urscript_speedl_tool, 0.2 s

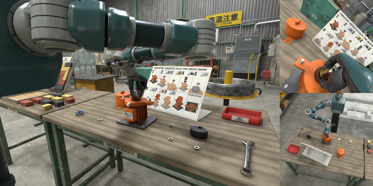R -27 195 771, 0 100 0, 54 0 84, 31, tips 15 25 124, 24 68 125, 6 73 125, -10 40 66, -22 39 60. Base. Camera 1190, -1 23 97, 100 4 0

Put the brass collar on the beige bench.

speedl(in_tool([0.000, 0.000, 0.000, 0.00, 0.00, 0.00]), a=5)
rq_move(222)
set_thumb([0.002, 0.012, -0.005])
set_index([0.000, -0.009, 0.000])
set_middle([0.000, -0.005, -0.003])
set_ring([-0.002, 0.000, -0.010])
set_little([0.002, 0.000, -0.005])
set_base([0.000, 0.000, 0.00])
